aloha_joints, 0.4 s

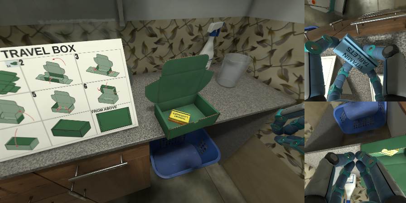R joints 20 35 -42 144 22 -114 9, 318 -197 177, 41 0 -91, 52 82 24, 7, tips 0 -10 123, 10 0 127, 0 10 123, -10 0 123. L joints -50 57 21 114 76 -70 -38, 123 540 73, 6 -20 -98, -88 46 -15, 27, tips 0 27 123, 42 0 123, 0 -14 123, -38 0 123. Torso joints 617. Base. Head 12 42. Camera 157 18 358, 73 16 -67, 21 -98 0
[-0.875, 1.003, 0.375, 1.981, 1.320, -1.227, -0.666, 0.21, 0.000, 0.027, 0.123, 0.042, 0.000, 0.123, 0.000, -0.014, 0.123, -0.038, 0.000, 0.123, 0.342, 0.610, -0.729, 2.505, 0.392, -1.991, 0.154, 0.05, 0.000, -0.010, 0.123, 0.010, 0.000, 0.127, 0.000, 0.010, 0.123, -0.010, 0.000, 0.123, 0.617, 0.000, 0.000, 0.000, 0.211, 0.733]

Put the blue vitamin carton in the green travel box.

[-0.790, 0.940, 0.254, 2.146, 1.260, -1.240, -0.368, 0.10, 0.000, 0.015, 0.118, 0.024, 0.000, 0.120, 0.000, 0.000, 0.116, -0.021, 0.000, 0.119, 0.341, 0.611, -0.728, 2.506, 0.392, -1.990, 0.154, 0.06, 0.000, -0.011, 0.123, 0.009, 0.000, 0.127, 0.000, 0.010, 0.123, -0.010, 0.000, 0.123, 0.617, 0.000, 0.000, 0.000, 0.211, 0.732]
